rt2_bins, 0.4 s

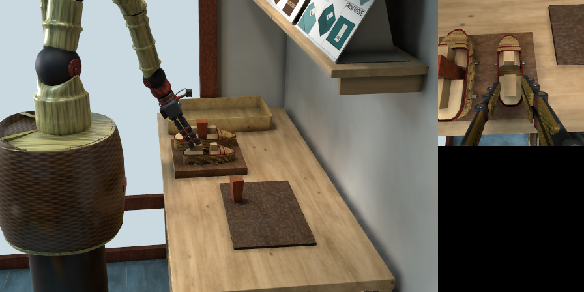R 398 449 122, 48 5 -88, 10 -99 0, 43. Camera 461 -1764 1006, 2 92 -38, 100 -2 0

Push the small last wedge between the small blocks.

0 147 83 152 128 130 132 160
